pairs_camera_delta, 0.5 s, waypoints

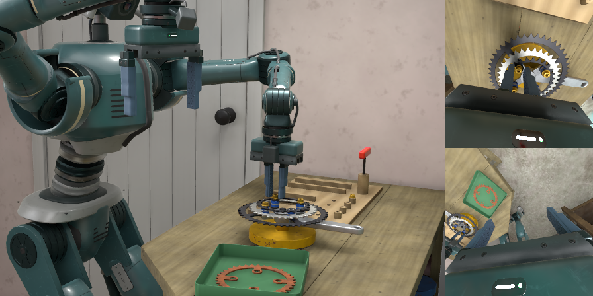R -93 -68 1003, -1 98 21, -74 13 -65, 110. L 122 101 1473, -1 98 20, 89 10 -45, 20. Base. Camera 1339, 1 -98 -20

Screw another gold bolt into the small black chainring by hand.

R: position x=+0 y=+0 z=+0 | L: position x=+0 y=+0 z=+0 rotation rx=+0.0 ry=+0.9 rz=+0.2 grip=-20
